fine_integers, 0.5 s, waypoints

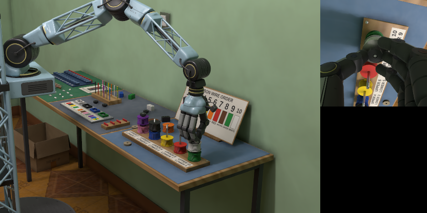R 593 -631 119, 0 0 -100, -97 -26 0, 23, tips 0 -21 176, 30 16 176, 0 25 179, -30 16 177. Base. Camera -384 -2140 821, 45 84 -31, 88 -47 1
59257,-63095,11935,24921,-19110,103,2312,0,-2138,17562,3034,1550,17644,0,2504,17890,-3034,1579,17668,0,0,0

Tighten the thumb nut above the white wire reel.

59408,-63179,11814,14155,-28060,31,701,0,-1548,17339,3034,1523,17640,0,1547,17635,-3034,1577,17674,34,-1,-5
